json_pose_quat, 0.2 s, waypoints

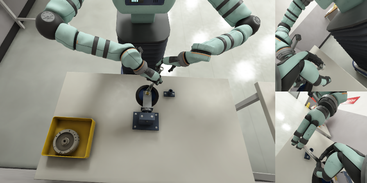R 438 40 110, -2 16 -99, 51 85 13, 4, tips 15 26 91, 15 47 93, 5 38 53. L 369 95 120, -3 -10 -99, 21 97 -10, 41, tips 12 -14 105, 17 -67 106, 3 -69 106. Base. Camera 779 -53 720, -43 2 -90, 2 100 1
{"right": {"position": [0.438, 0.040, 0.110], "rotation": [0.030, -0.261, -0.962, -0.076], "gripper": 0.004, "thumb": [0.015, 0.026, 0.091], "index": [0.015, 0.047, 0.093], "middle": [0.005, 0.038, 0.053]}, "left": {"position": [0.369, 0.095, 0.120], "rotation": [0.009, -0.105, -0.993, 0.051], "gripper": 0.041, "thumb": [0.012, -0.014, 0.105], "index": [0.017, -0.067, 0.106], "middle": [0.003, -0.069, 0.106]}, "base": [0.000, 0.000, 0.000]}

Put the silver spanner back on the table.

{"right": {"position": [0.439, 0.039, 0.110], "rotation": [0.030, -0.261, -0.962, -0.073], "gripper": 0.000, "thumb": [0.015, 0.027, 0.089], "index": [0.017, 0.039, 0.089]}, "left": {"position": [0.372, 0.099, 0.118], "rotation": [0.007, -0.099, -0.994, 0.047], "gripper": 0.026, "thumb": [0.013, -0.014, 0.104], "index": [0.017, -0.055, 0.104], "middle": [0.003, -0.049, 0.100]}}
